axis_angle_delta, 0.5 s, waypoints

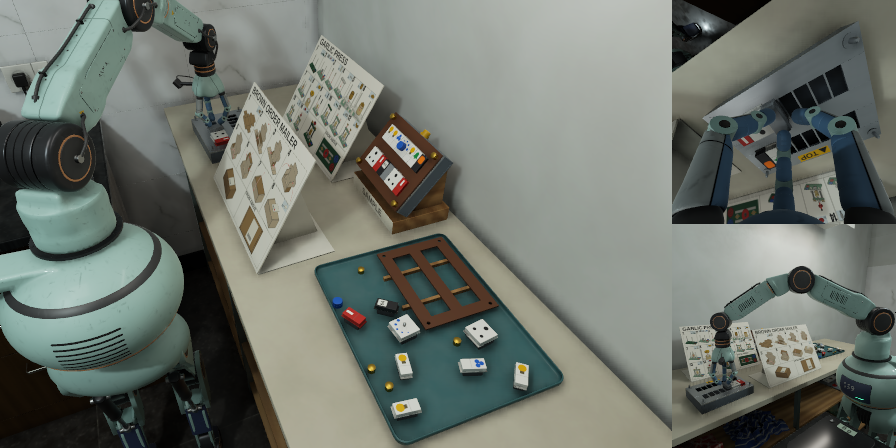R 554 -323 81, 0 0 -100, 61 -79 0, 23, tips 0 -20 147, 17 9 146, -16 9 146. Base. Camera -855 -244 792, 73 -25 -64, -32 -95 0

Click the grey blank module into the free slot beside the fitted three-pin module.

position: 0.0 0.0 -1.8; gripper: 2.5; thumb: 0.0 0.0 0.0; index: 0.1 0.1 0.0; middle: -0.1 0.1 0.0
base: 0.0 0.0 0.0
